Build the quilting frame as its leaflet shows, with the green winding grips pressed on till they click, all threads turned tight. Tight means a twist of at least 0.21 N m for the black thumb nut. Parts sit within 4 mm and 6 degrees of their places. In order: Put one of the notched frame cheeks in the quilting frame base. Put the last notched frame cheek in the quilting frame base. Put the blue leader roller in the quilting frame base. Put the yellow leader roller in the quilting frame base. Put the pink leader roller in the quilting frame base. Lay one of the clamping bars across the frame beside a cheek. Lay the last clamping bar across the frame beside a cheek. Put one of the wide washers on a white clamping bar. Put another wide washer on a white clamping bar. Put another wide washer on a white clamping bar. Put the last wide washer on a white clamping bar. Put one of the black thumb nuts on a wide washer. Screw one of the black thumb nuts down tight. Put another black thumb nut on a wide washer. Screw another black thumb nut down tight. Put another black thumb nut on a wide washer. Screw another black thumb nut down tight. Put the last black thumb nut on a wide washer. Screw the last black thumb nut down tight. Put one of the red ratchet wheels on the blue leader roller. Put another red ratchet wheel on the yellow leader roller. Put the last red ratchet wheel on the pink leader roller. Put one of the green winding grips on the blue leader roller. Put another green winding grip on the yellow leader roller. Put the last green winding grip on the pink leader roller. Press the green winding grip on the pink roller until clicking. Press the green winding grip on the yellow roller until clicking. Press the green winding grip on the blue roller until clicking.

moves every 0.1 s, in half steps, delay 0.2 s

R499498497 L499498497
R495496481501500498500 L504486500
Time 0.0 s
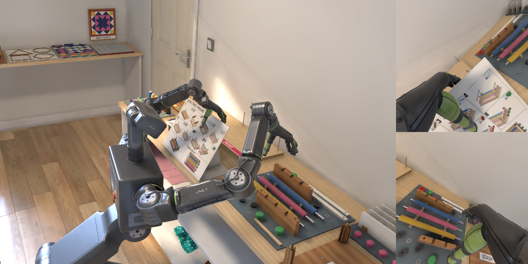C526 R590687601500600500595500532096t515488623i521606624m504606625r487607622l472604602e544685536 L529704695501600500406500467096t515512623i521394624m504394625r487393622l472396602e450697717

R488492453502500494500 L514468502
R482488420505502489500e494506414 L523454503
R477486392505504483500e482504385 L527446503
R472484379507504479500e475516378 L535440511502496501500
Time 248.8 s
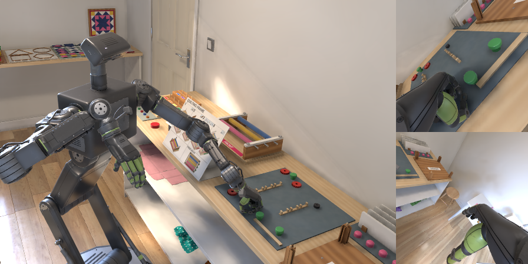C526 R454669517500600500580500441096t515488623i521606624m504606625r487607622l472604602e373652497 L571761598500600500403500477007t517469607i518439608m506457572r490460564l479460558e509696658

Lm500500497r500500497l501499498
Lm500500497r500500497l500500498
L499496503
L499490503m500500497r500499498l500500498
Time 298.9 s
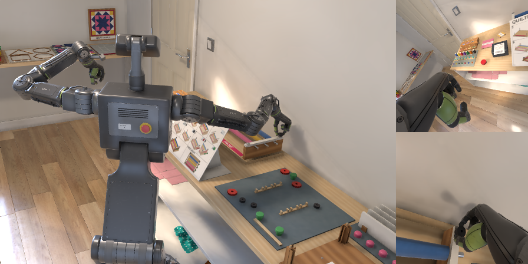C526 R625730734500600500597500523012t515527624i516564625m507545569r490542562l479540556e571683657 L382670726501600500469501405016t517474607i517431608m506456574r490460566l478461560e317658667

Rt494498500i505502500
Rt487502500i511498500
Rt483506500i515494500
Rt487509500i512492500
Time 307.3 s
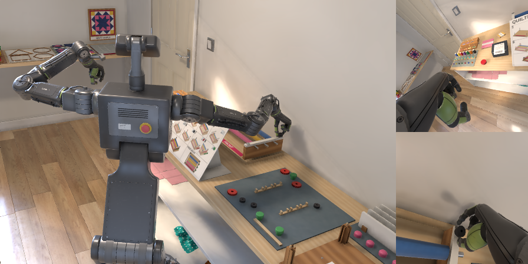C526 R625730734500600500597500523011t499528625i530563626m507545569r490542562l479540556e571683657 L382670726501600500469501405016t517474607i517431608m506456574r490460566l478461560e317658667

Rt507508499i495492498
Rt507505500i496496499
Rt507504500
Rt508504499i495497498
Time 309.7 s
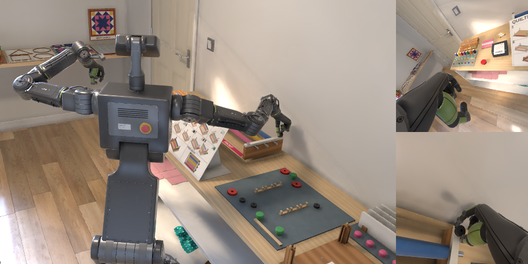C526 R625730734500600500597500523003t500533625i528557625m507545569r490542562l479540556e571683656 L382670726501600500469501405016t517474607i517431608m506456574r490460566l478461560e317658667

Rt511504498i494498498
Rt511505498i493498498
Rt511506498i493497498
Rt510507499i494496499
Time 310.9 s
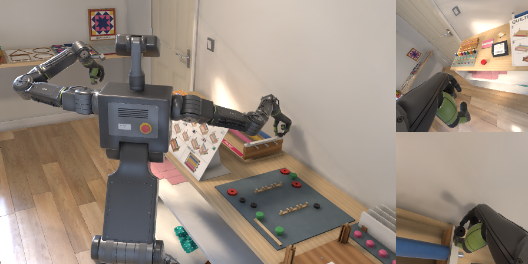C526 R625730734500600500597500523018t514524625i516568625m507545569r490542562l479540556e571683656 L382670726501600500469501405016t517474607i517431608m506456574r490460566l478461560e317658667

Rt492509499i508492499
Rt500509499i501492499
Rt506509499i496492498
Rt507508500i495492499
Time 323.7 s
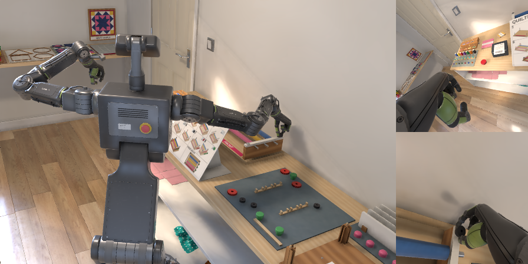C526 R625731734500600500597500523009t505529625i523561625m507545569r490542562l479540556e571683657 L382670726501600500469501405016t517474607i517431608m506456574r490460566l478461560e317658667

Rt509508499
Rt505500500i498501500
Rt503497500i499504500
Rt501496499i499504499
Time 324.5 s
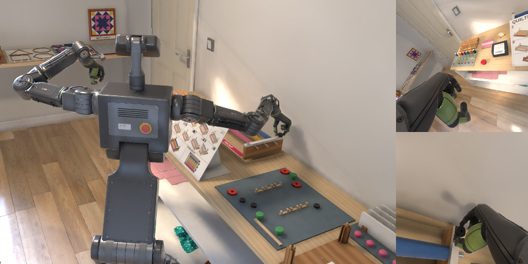C526 R625730734500600500597500523018t515524624i515568625m507545569r490542562l479540556e571683657 L382670726501600500469501405016t517474607i517431608m506456574r490460566l478461560e317658667

Rt493509499i506492499
Rt501509500i499492499
Rt507509499i495491498
Rt508506500i496494499
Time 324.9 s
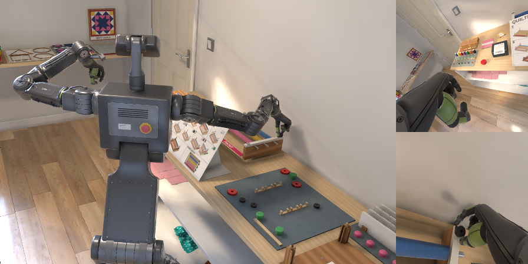C526 R625731734500600500597500523006t498532625i531560625m507545569r490542562l479540556e571683657 L382670726501600500469501405016t517474607i517431608m506456574r490460566l478461560e317658667

Rt508505500i497496499
Rt508504500i496497499
Rt509503499i495497498
Rt511503499i494498498
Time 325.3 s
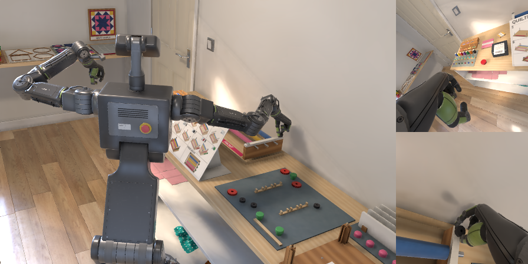C526 R625730734500600500597500523003t500533625i528557625m507545569r490542562l479540556e571683656 L382670726501600500469501405016t517474607i517431608m506456574r490460566l478461560e317658667

Rt512504499i493497498
Rt512505498i493497498
Rt511506498i493495498
Rt510507498
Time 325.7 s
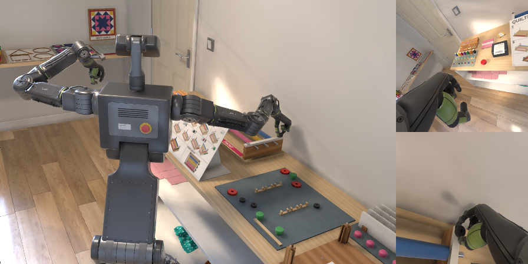C526 R625731734500600500597500523010t506528625i522562625m507545569r490542562l479540556e571683657 L382670726501600500469501405016t517474607i517431608m506456574r490460566l478461560e317658667

Rt506501500i497500500
Rt503498500i498502500
Rt502496500i499504500
Rt498497500i501503500
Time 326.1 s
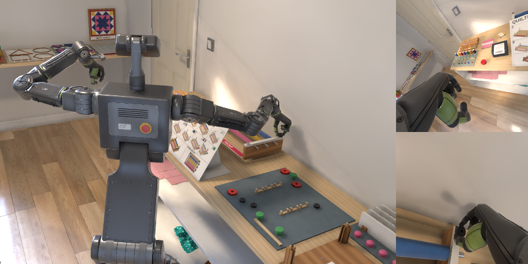C526 R625731734500600500597500523013t515527625i515565625m507545569r490542562l479540556e571683657 L382670726501600500469501405016t517474607i517431608m506456574r490460566l478461560e317658667

Rt491499500i508501500
Rt485504500i514496500
Rt484508500i515492500
Rt490509500i509492500
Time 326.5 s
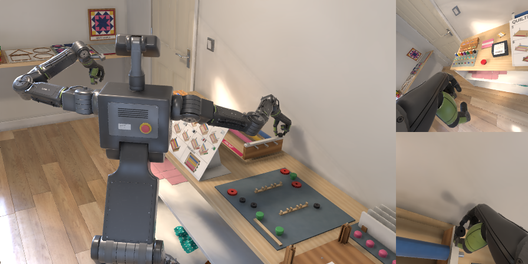C526 R625730734500600500597500523018t513524625i517568626m507545569r490542562l479540556e571683657 L382670726501600500469501405016t517474607i517431608m506456574r490460566l478461560e317658667

Rt498509500i501492499
Rt505509499i496492498
Rt507508499i495492498
Rt507505500i496496499
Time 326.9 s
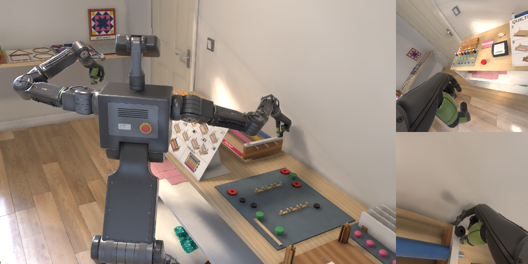C526 R625731734500600500597500523005t498532625i530558625m507545569r490542562l479540556e571683657 L382670726501600500469501405016t517474607i517431608m506456574r490460566l478461560e317658667

Rt507504500
Rt509504499i496497498
Rt510504499i495498498
Rt511504498i493498498
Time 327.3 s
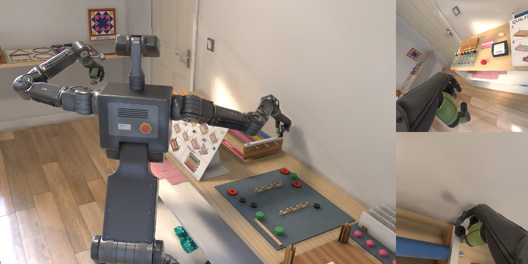C526 R625731734500600500597500523005t500532625i528558625m507545569r490542562l479540556e571683657 L382670726501600500469501405016t517474607i517431608m506456574r490460566l478461560e317658667

Rt512505499i493497499
Rt511506498i493496498
Rt510507498i495495498
hold
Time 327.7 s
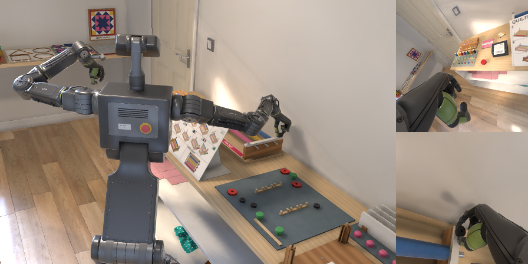C526 R625731734500600500597500523011t509528625i520563625m507545569r490542562l479540556e571683657 L382670726501600500469501405016t517474607i517431608m506456574r490460566l478461560e317658667

Rt503499500i497502500
Rt501496500i498504500
Rt500496500i499504500
Rt494498500i505502500
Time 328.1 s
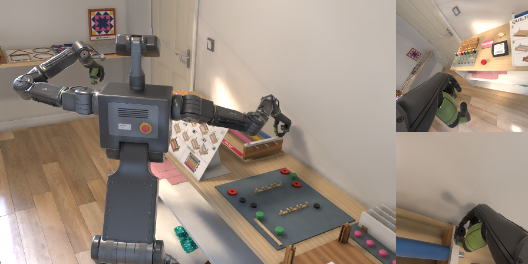C526 R625731734500600500597500523013t516527624i515565625m507545569r490542562l479540556e571683657 L382670726501600500469501405016t517474607i517431608m506456574r490460566l478461560e317658667

R498498498t488502500i512498500
Rt483506500i515494500
Rt487509500i512492500
Rt495509500i505492500
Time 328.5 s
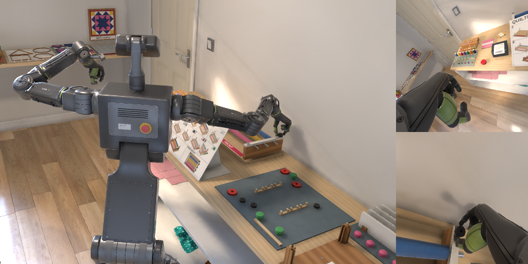C526 R625730734500600500597500523017t510524625i520568625m507545569r490542562l479540556e571683656 L382670726501600500469501405016t517474607i517431608m506456574r490460566l478461560e317658667

Rt503509500i498492499
Rt507509499i495492498
Rt507506500
Rt507505500i496497499
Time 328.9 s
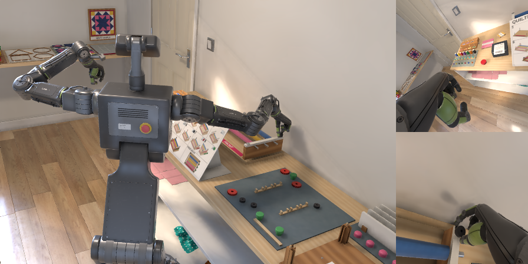C526 R625731734500600500597500523004t499532625i530557625m507545569r490542562l479540556e571683656 L382670726501600500469501405016t517474607i517431608m506456574r490460566l478461560e317658667

Rt508504500i496497499
Rt510504499i495498499
Rt511504498i494498498
Rt511505498i493498498
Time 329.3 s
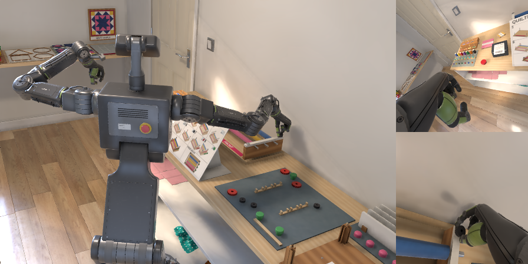C526 R625731734500600500597500523005t501531625i527558625m507545569r490542562l479540556e571683657 L382670726501600500469501405016t517474607i517431608m506456574r490460566l478461560e317658667

Rt511506498i493497498
Rt510507498i494496498
Rt508508498
Rt504500500i497501500
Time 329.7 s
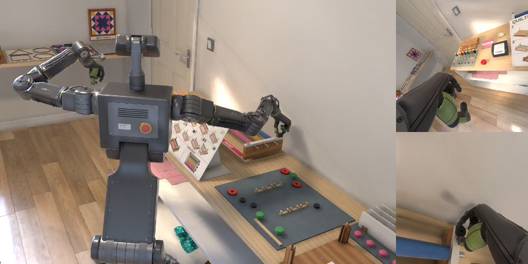C526 R625731734500600500597500523012t511527625i519563625m507545569r490542562l479540556e571683657 L382670727501600500469501405016t517474607i517431608m506456574r490460566l478461560e317658667

Rt502497500i498504500
Rt501496500i499505500
Rt496497500i502503500
Rt489500500i509500500
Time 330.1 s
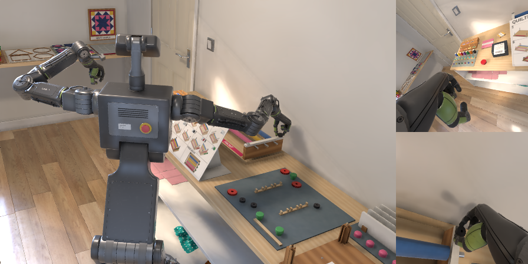C526 R625731734500600500597500523015t516526625i515566625m507545569r490542562l479540556e571683656 L382670726501600500469501405016t517474607i517431608m506456574r490460566l478461560e317658667

Rt484505500i514495500
Rt484508500i514492500
Rt492509500i508492500
Rt500509499i500492499
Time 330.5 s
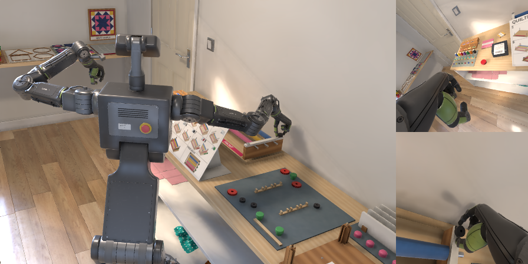C526 R625731734500600500597500523014t504526625i526566626m507545569r490542562l479540556e571683657 L382670726501600500469501405016t517474607i517431608m506456574r490460566l478461560e317658667

Rt506509499i495492498
Rt507508499i495493498
Rt508505500i497496499
Rt508504500i496497499
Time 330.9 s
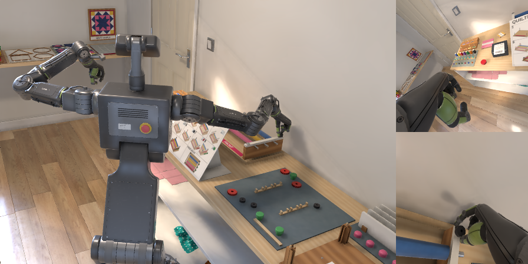C526 R625731734500600500597500523003t499533624i529557625m507545569r490542562l479540556e571683656 L382670726501600500469501405016t517474607i517431608m506456574r490460566l478461560e317658667

Rt509504500i495498499
Rt510504499i494498498
Rt512504499i494498498
Rt512505498i493497498
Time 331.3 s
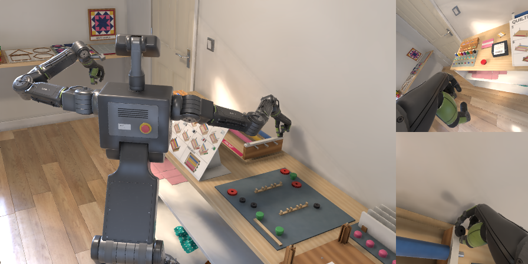C526 R625731734500600500597500523006t502531625i526559625m507545569r490542562l479540556e571683656 L382670726501600500469501405016t517474607i517431608m506456574r490460566l478461560e317658667

Rt512506498i494496498
Rt510507498i495495498
Ri498494499
Rt504499500i498502500
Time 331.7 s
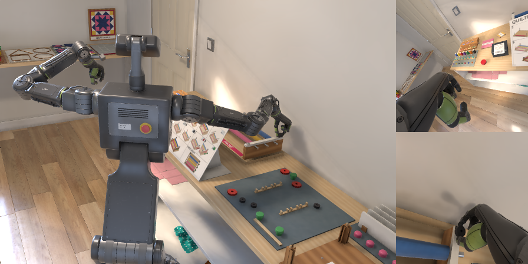C526 R625731734500600500597500523012t511527625i517563625m507545569r490542562l479540556e571683656 L382670726501600500469501405016t517474607i517431608m506456574r490460566l478461560e317658667

Rt503496500i499505500
Rt500496500i500505500
Rt493498500i506502500
Rt486503500i513497500
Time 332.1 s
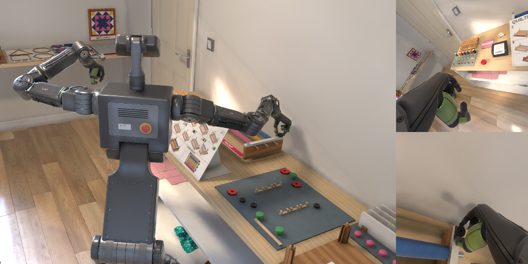C526 R625731734500600500597500523016t516525625i515567625m507545569r490542562l479540556e571683657 L382670726501600500469501405016t517474607i517431608m506456574r490460566l478461560e317658667

Rt484507500i516493500
Rt489509500i511492500
Rt497509499i503492499
Rt504509499i497492498
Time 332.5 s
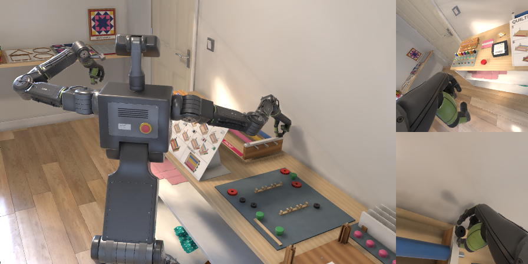C526 R625731734500600500597500523014t503526625i527565626m507545569r490542562l479540556e571683657 L382670726501600500469501405016t517474607i517431608m506456574r490460566l478461560e317658667

Rt507509499i495492498
Rt507506500i496495499
Rt507505500i496497499
Rt508504500i496498499
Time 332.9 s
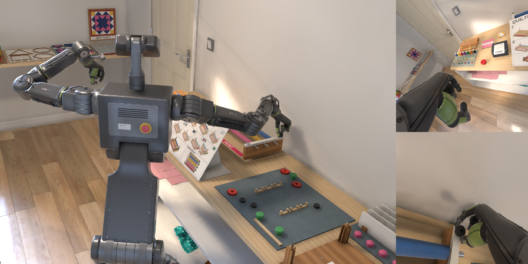C526 R625731734500600500597500523003t500533624i529556624m507545569r490542562l479540556e571683656 L382670726501600500469501405016t517474607i517431608m506456574r490460566l478461560e317658667

Rt509504499i495498499
Rt511504499i494498499
Rt511504498i493498498
Rt512505498i493497498
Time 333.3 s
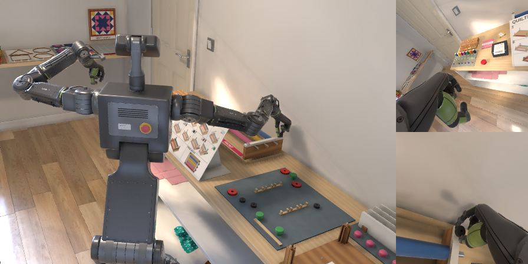C526 R625731734500600500597500523007t503531625i525559625m507545569r490542562l479540556e571683656 L382670726501600500469501405016t517474607i517431608m506456574r490460566l478461560e317658667

Rt511507498i494495498
hold
Rt505500500i498501500
Rt503497500i499504500
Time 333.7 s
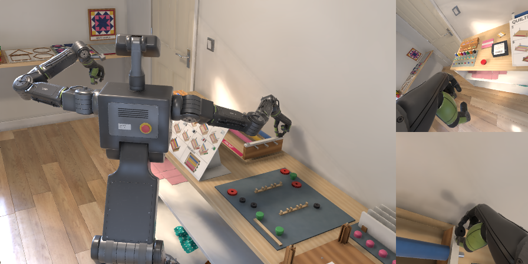C526 R625731734500600500597500523012t513527624i516564625m507545569r490542562l479540556e571683656 L382670726501600500469501405016t517474607i517431608m506456574r490460566l478461560e317658667

Rt501496500i499504500
Rt496497500i504503500
R498498498t488501500i510499500
Rt484506500i515495500
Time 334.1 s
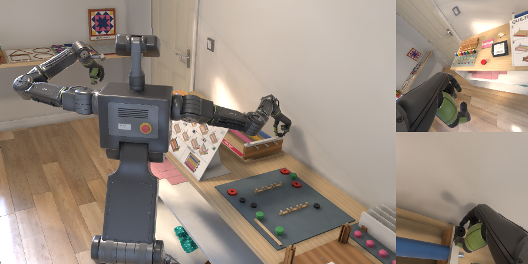C526 R625731734500600500597500523017t516524625i515567625m507545569r490542562l479540556e571683657 L382670726501600500469501405016t517474607i517431608m506456574r490460566l478461560e317658667

Rt485508500i513492500
Rt493509500i506492500
Rt502509500i499492499
Rt507509499i495492498
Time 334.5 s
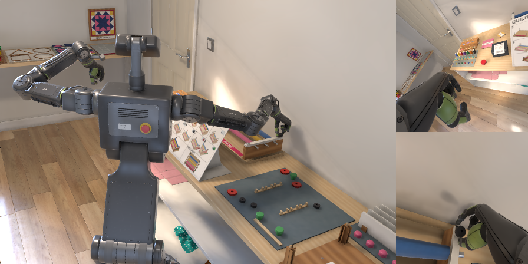C526 R625731734500600500597500523010t498529625i531562626m507545569r490542562l479540556e571683657 L382670726501600500469501405016t517474607i517431608m506456574r490460566l478461560e317658667

Rt508506500
Ri496496499
Rt508504500i496497499
Rt509503499i495498498
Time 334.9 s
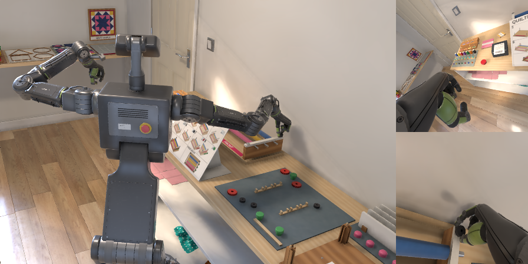C526 R625731734500600500597500523003t500533625i529557625m507545569r490542562l479540556e571683656 L382670726501600500469501405016t517474607i517431608m506456574r490460566l478461560e317658667

Rt510503499i494498498
Rt511504498i493497498
Rt512505498i493496498
Rt512506498i494495498
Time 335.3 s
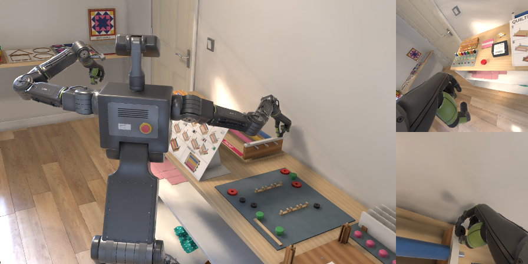C526 R625731734500600500597500523008t504530625i524561625m507545569r490542562l479540556e571683657 L382670726501600500469501405016t517474607i517431608m506456574r490460566l478461560e317658667

Rt511507498
Rt506501500i497500500
Rt503498500i498502500
Rt502496500i499504500
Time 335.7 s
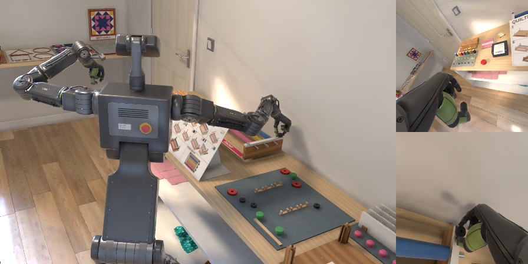C526 R625731734500600500597500523013t514527624i516564625m507545569r490542562l479540556e571683657 L382670726501600500469501405016t517474607i517431608m506456574r490460566l478461560e317658667

Rt498497500i501503500
Rt491499500i507501500
Rt485504500i513496500
Rt484508500i515493500
